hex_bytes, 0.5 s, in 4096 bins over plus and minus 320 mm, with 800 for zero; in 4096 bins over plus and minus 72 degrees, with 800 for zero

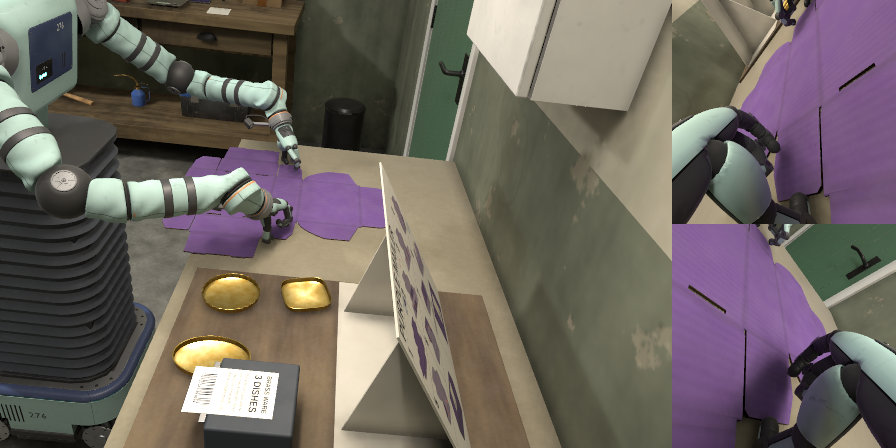R -56 654 997, 24 97 8, 51 -20 84, 29, tips 13 11 91, 13 68 92, 5 37 62. L -53 654 1322, 23 97 -9, -47 19 86, 29, tips 13 -11 91, 13 -68 92, 5 -37 63. Base. Camera 657, 5 53 85, 99 -10 0

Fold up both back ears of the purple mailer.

7F282E797800800800A9D7FA8077FF8008008008008008007F07DD7977FC7F37F0AB5800800800800800800800800800800800800
